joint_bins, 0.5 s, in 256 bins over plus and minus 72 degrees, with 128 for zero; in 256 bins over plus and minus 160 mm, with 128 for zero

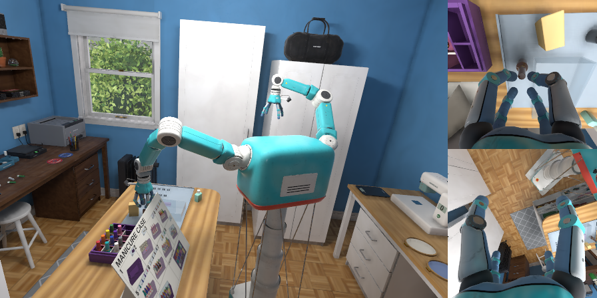R joints 131 53 -87 83 -48 104 151, 394 -141 523, 0 0 -100, 0 100 0, 126, tips 0 -73 123, 72 0 123, 0 72 123, -72 0 123. L joints 22 120 -74 103 -62 41 1, 197 659 111, -1 1 -100, 94 33 -1, 28, tips 0 20 123, 21 0 123, 0 -21 123, -21 0 123. Torso joints 564. Base. Camera -978 747 824, 87 -37 -33, -36 -93 8

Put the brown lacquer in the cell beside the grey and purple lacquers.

128 128 128 128 128 128 128 255 128 128 128 128 128 128 128 128 128 128 128 128 125 122 127 125 124 124 130 56 128 128 128 128 128 128 128 128 128 128 128 128 128 128 128 128
